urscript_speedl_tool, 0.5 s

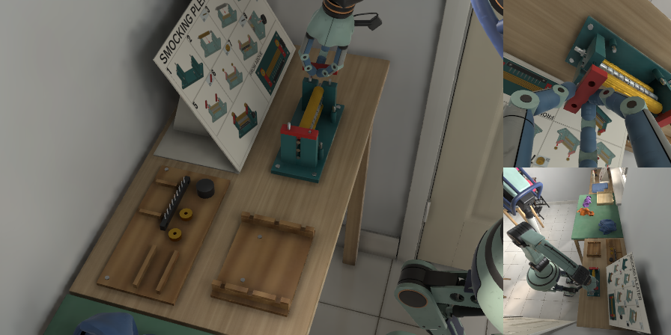R 100 920 1124, -20 98 5, -29 -1 -96, 12, tips 0 -23 147, 6 6 146, -8 7 148. Base. Camera 1051, -3 73 68, 100 4 0

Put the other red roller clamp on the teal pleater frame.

speedl(in_tool([0.007, -0.001, 0.025, 0.02, -0.02, 0.03]), a=5)
rq_move(254)
set_thumb([0.000, 0.000, 0.000])
set_index([0.000, 0.000, 0.000])
set_middle([0.000, 0.000, 0.000])
set_base([0.000, 0.000, 0.000])
